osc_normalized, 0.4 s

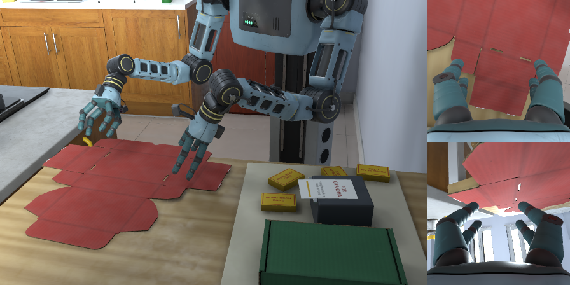R 580 -252 64, 71 29 -64, -29 95 12, 63, tips 18 -40 131, 19 40 131, -19 40 131, -19 -40 131. L 524 78 62, 27 -41 -87, -75 -66 8, 112, tips 19 66 131, 19 -65 131, -19 -66 131, -19 66 131. Base. Camera 1214 876 616, -63 -64 -44, -70 72 -3

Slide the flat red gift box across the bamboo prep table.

[0.001, 0.005, -0.163, 0.000, 0.000, 0.000, -0.15, 0.000, 0.000, 0.000, 0.000, 0.000, 0.000, 0.000, 0.000, 0.000, 0.000, 0.000, 0.000, 0.000, -0.002, -0.161, 0.000, 0.000, 0.000, -1.00, 0.000, 0.000, 0.000, 0.000, 0.000, 0.000, 0.000, 0.000, 0.000, 0.000, 0.000, 0.000, 0.000, 0.000, 0.000]
